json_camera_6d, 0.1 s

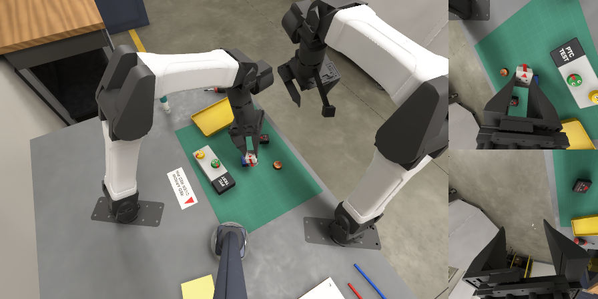R 248 -144 617, 25 21 95, -91 39 15, 75. L 74 14 610, 30 75 59, -92 6 39, 27. Camera 631, 0 -53 -85
{"right": {"position": [0.248, -0.144, 0.617], "rotation": [0.339, 0.895, -0.289, -0.908, 0.392, 0.149], "gripper": 0.075}, "left": {"position": [0.074, 0.014, 0.610], "rotation": [-0.257, 0.660, -0.706, -0.918, 0.061, 0.391], "gripper": 0.027}}

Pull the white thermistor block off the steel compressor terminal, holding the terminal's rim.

{"right": {"position": [0.219, -0.144, 0.598], "rotation": [0.432, 0.877, -0.212, -0.861, 0.470, 0.191], "gripper": 0.075}, "left": {"position": [0.053, -0.007, 0.609], "rotation": [-0.236, 0.631, -0.739, -0.879, 0.186, 0.439], "gripper": 0.023}}
